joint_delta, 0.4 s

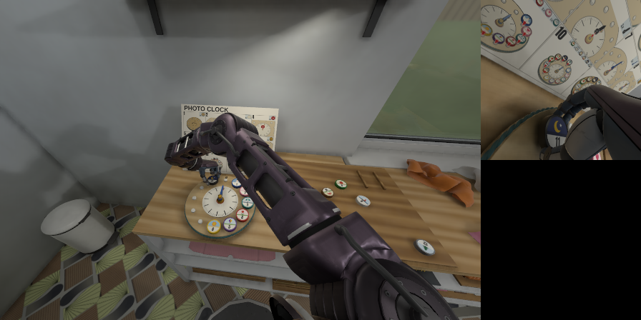R joints 98 5 -143 59 100 -81 108, 567 -163 44, -31 -10 -94, 39 -92 -3, 39, tips 13 11 105, 20 62 106, 5 64 105, -9 36 47, -18 35 43. Torso joints 607. Base. Camera 124 -43 555, 64 -37 -67, -50 -87 0

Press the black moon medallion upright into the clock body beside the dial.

R487498499488495505498485t502520497i498491499m500491498r500500500l500500500 B500500500
